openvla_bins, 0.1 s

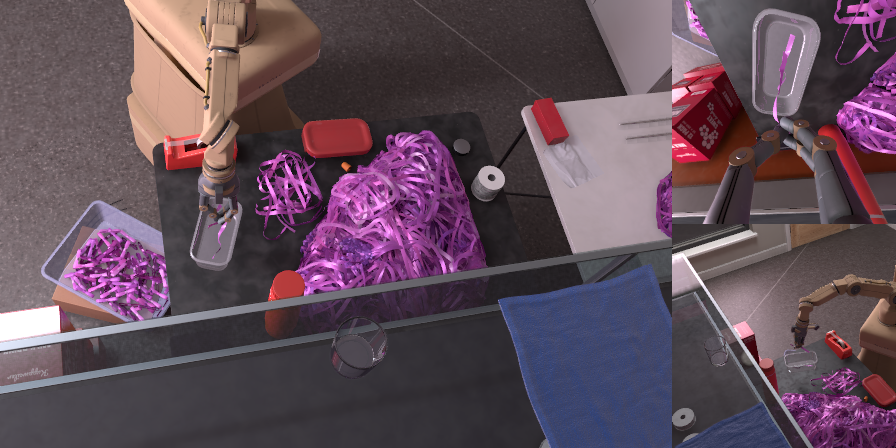R -235 -16 1406, -13 64 76, 99 0 17, 0, tips 0 -3 123, 10 3 125, -10 5 124. Camera 1445, 14 -43 -89

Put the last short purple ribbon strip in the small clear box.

132 133 126 125 129 130 0 128 128 128 128 128 128 128 128 128
